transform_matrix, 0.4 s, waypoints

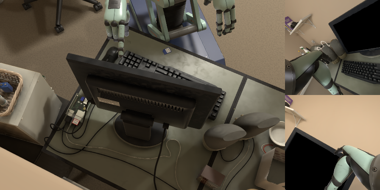R 521 -396 365, 58 -14 -81, 72 -37 58, 91, tips 14 -27 117, 22 117 119, 6 41 64, -10 38 59. L 505 -92 329, 0 0 -100, -100 0 0, 96, tips 15 12 123, 21 -106 124, 4 -106 125, -13 -107 122. Camera 1006 -490 1240, -34 10 -94, 33 94 -2
right matrix: 0.381 0.723 0.577 0.521 0.917 -0.374 -0.137 -0.396 0.116 0.581 -0.805 0.365; gripper: 0.091; thumb: 0.014 -0.027 0.117; index: 0.022 0.117 0.119; middle: 0.006 0.041 0.064; ring: -0.010 0.038 0.059
left matrix: 0.002 -1.000 0.002 0.505 -1.000 -0.002 0.001 -0.092 -0.001 -0.002 -1.000 0.329; gripper: 0.096; thumb: 0.015 0.012 0.123; index: 0.021 -0.106 0.124; middle: 0.004 -0.106 0.125; ring: -0.013 -0.107 0.122

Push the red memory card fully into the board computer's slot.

right matrix: 0.380 0.723 0.577 0.540 0.918 -0.373 -0.138 -0.409 0.116 0.582 -0.805 0.366; gripper: 0.090; thumb: 0.014 -0.028 0.116; index: 0.022 0.116 0.120; middle: 0.006 0.041 0.065
